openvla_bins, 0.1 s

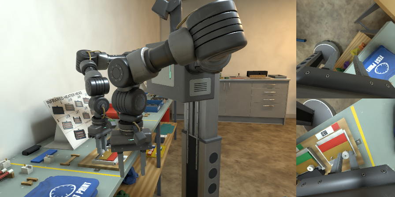R -207 229 922, 2 98 19, -46 18 -87, 21. L -45 210 595, 3 98 19, -99 5 -11, 48. Base. Camera 461, -2 -98 -18

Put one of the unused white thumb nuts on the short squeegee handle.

128 130 128 128 128 128 27 128 128 128 128 128 128 112 128 128 128
